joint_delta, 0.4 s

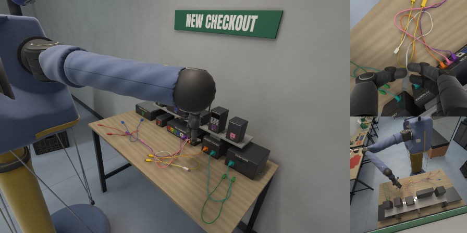R joints 95 77 -107 112 -73 -3 80, 618 -541 191, 6 6 -100, 70 70 9, 1, tips 0 -14 159, 15 6 160, -15 12 160. Torso joints 831. Base. Camera -145 -1050 787, 68 58 -45, 67 -74 6

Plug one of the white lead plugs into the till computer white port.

R565550569523470601258499t500505497i500496498m500495498 T499 B500500500
